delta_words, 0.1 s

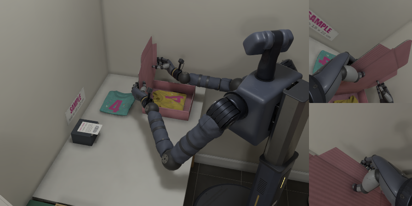R 5 1075 1704, -98 1 19, 19 0 98, 61, tips 16 9 124, 21 87 125, 4 85 126, -13 85 121, -28 87 109. L -68 1054 1469, 23 0 97, 97 1 -23, 0, tips 15 -40 125, 21 -53 125, 4 -54 125, -13 -53 122, -28 -52 109. Base. Camera 1264, 0 63 77, 100 0 0

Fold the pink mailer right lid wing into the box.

R near 4 cw 4 close 3t499500500i499495501m500500500r500500500l500499500 L away 1 tipaway 0t501489496i500504498m500501500r500502499l500501500 B500500500
